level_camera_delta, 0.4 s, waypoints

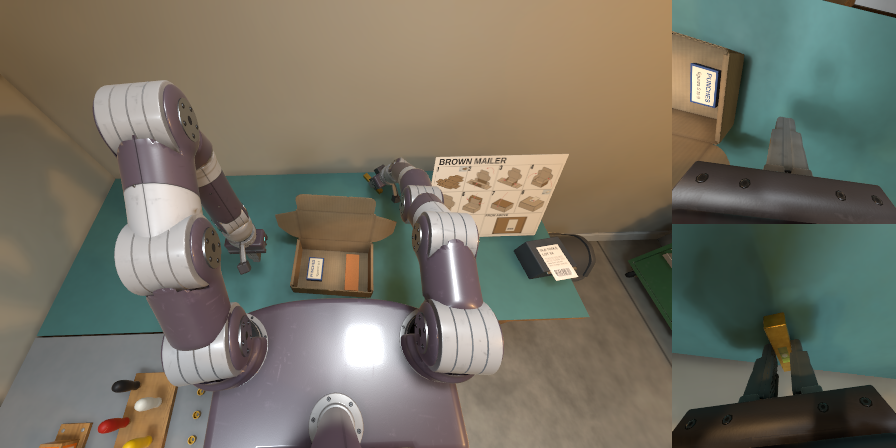R 157 842 686, -24 85 46, -84 6 -54, 19. L -233 713 306, 0 100 0, -100 0 -3, 0. Base. Head -2 60. Camera 1625, 0 86 50, 100 0 0

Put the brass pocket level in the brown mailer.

R506471466497505504492 L500500500 B500500500 E500499
